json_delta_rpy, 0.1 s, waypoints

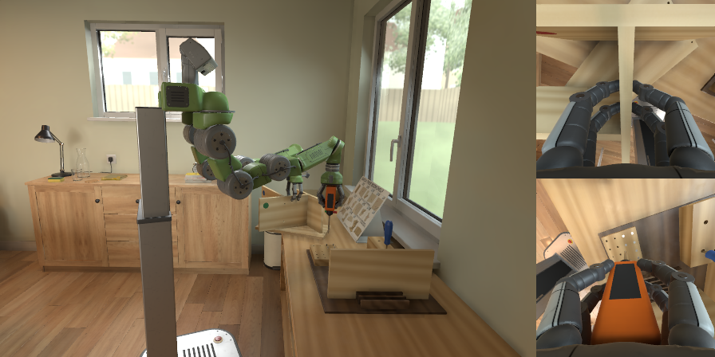R 609 -94 978, -2 -3 -100, 81 -58 0, 30, tips 19 -23 145, 18 23 145, -18 26 146, -18 -25 146. L 605 264 912, 0 0 -100, 4 -100 0, 8, tips 19 12 145, 18 -12 146, -18 -11 146, -18 13 146. Base. Camera -108 -1220 1362, 34 92 -20, 94 -35 1

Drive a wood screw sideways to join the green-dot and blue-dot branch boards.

{"right": {"position": {"x": -0.4, "y": -1.0, "z": 1.4}, "rotation": {"roll": 0.0, "pitch": -0.1, "yaw": 0.0}, "grip": 0.12, "thumb": {"thumb_x": -1.4, "thumb_y": 35.2, "thumb_z": -18.1}, "index": {"index_x": 2.0, "index_y": -48.7, "index_z": -32.9}, "middle": {"middle_x": 2.0, "middle_y": -50.0, "middle_z": -31.1}, "ring": {"ring_x": 2.0, "ring_y": 50.0, "ring_z": -30.1}}, "left": {"position": {"x": -6.0, "y": 1.0, "z": 7.3}, "rotation": {"roll": 0.0, "pitch": -0.4, "yaw": -17.0}, "grip": 0.00, "thumb": {"thumb_x": -0.3, "thumb_y": -33.8, "thumb_z": -23.2}, "index": {"index_x": 0.0, "index_y": 48.4, "index_z": -40.1}, "middle": {"middle_x": 0.0, "middle_y": 45.5, "middle_z": -37.7}, "ring": {"ring_x": 0.0, "ring_y": -47.7, "ring_z": -37.8}}, "base": {"forward": 0.1, "left": -0.5, "turn_left": 0.0}}
